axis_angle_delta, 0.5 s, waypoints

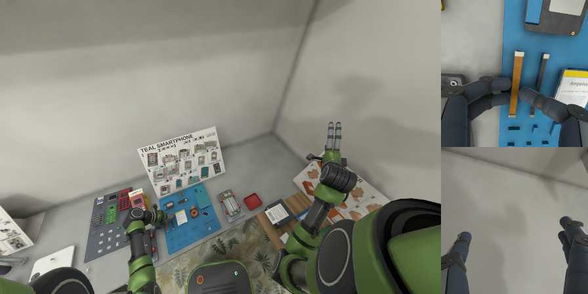R 501 -538 1274, 87 -46 20, -3 34 94, 126, tips 0 -75 146, 12 74 147, -12 74 147. L 413 273 760, 3 -9 -100, 30 -95 9, 10, tips 0 14 129, 12 -13 131, -12 -12 130. Base. Camera 112 -11 1707, 67 -9 -73, -13 -99 0

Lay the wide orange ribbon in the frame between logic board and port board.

right position: 0.1 0.0 0.0; rotation: 0.40 0.90 -0.14 0.6; thumb: 0.0 0.0 0.0; index: 0.0 0.0 0.0; middle: 0.0 0.0 0.0
left position: -0.1 0.0 0.0; rotation: 0.20 -0.92 0.34 0.3; gripper: 0.0; thumb: 0.0 -0.5 0.0; index: 0.0 0.5 0.0; middle: 0.0 0.5 0.0
base: 0.0 0.0 0.0
